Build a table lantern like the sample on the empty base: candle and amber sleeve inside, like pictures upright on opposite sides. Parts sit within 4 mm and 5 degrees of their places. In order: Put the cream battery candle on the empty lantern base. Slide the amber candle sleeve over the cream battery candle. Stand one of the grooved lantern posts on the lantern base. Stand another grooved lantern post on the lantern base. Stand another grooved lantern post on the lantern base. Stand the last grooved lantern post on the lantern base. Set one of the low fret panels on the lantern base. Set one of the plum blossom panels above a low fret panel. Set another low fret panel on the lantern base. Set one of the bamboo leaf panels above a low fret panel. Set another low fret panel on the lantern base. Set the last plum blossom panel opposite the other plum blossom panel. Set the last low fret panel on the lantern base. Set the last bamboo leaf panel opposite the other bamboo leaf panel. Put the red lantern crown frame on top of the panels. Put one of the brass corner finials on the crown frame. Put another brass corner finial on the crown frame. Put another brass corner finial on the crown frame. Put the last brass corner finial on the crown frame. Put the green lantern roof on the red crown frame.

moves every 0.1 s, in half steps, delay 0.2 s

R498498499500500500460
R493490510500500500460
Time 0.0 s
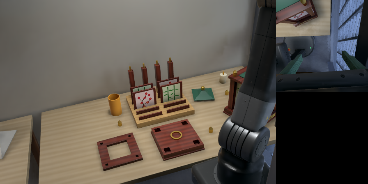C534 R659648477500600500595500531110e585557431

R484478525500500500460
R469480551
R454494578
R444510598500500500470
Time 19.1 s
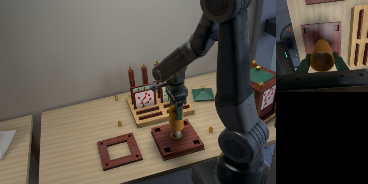C534 R520692479500600500474500596058e544559434

R501506498
hold
hold
hold
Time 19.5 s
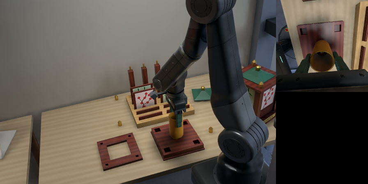C534 R519697479499600500474500597058e542560436

hold
R500500500
hold
R500500500
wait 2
R500504500
R500510500
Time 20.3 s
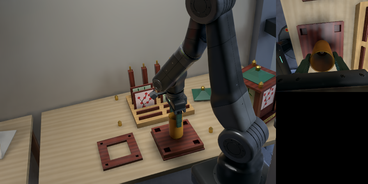C534 R519697479499600500474500597058e541560437

R501512498
R501512498
R501510498
R500506500
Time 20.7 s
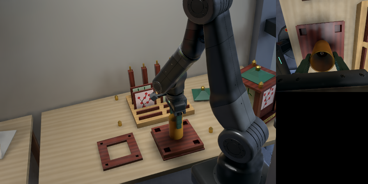C534 R519700479499600500474500597058e539561438

R502504501
hold
hold
R500504500500500500514
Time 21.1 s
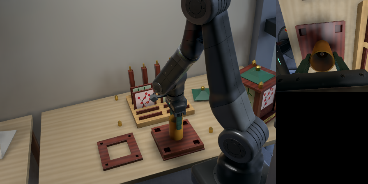C534 R519701479500600500474500597058e539561439

hold
hold
hold
R503492500
R503478500
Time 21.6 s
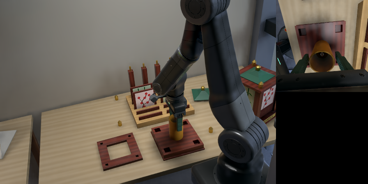C534 R519701479500600500474500597072e538561439

R500462500
R500450500
R497438510
R490428533
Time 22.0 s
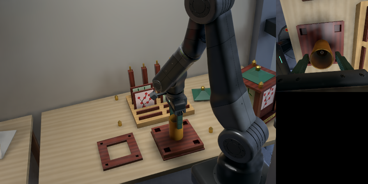C534 R519695479499600500474500597072e544559434

R480430560500500500472
R472440584
R465452599
R463458605
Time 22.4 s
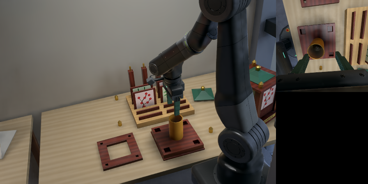C534 R516681489499600500474500597071e548557432

R463462605
R463466605
R462470607
R464472608
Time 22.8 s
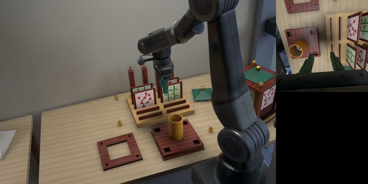C534 R507672511500600499474500597044e541562445

R464474608
R464476608
R462480607
R463484605
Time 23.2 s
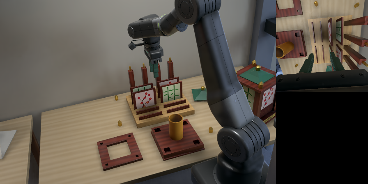C534 R498665538500600499474501597044e533571460

R468494596
R471506581
R481516556
R490522530
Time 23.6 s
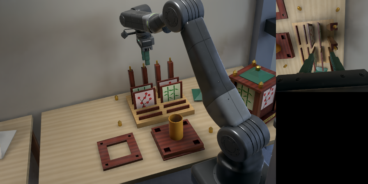C534 R491664557500600499474501597044e525584476

R497518510
hold
hold
hold
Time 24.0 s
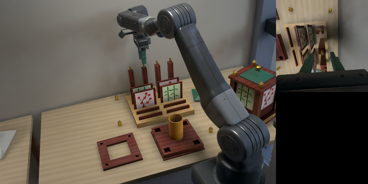C534 R488668563500600500475500597044e523588479

R501500498
hold
R502500497
hold
hold
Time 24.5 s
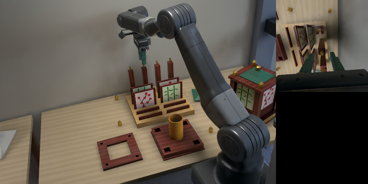C534 R488668563500600500475500597044e523588479

hold
R503524500
R503550500501498498500
R503566500
R502566497
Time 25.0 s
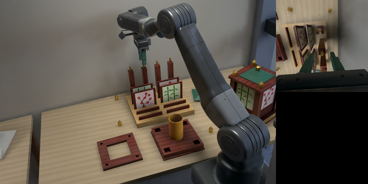C534 R489672563500600500474500597044e522589480

R502558497
R501542498
R501520498
hold
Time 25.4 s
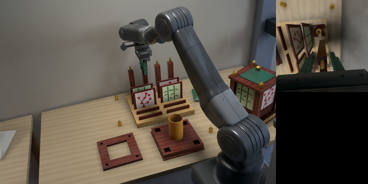C534 R489685563500600500474500596044e521593483

hold
R501498498500500500460
R501500498500500500460
R501500498500500500460
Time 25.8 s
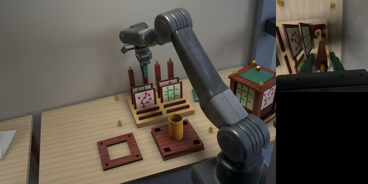C534 R489687563500600500474500596044e521593483

R501498498500500500468
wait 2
R501494498
R501482498
R503466500
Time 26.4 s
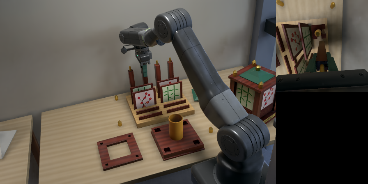C534 R488687563501600500474500596023e521593483

R503454500
R502450497
R502466497
R501486498
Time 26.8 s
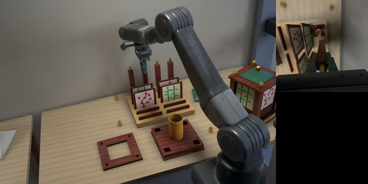C534 R489680563500600500474500596023e522590481

hold
hold
R502474497500504500500
R504446495500508500500
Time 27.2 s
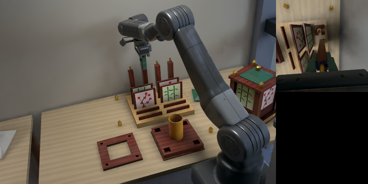C534 R489677563501600500474500596023e522590481

R504414488500520500500
R505396476498538499500
R510394450495554496500
R515408426494564495500
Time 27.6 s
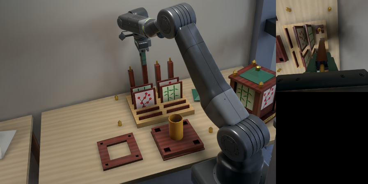C534 R489664561501600500485500599023e524585476

R520438400494570495500
R522468384492572497500
R524492378494572498500
R524510378494570498500
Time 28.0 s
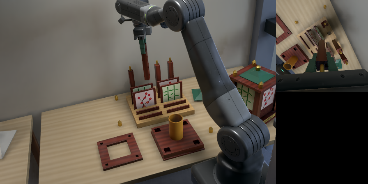C534 R492648544502600495533504594023e531572461

R522524378491570498500
R522534381492570501500
R520544387492568501500
R520550394493562502500
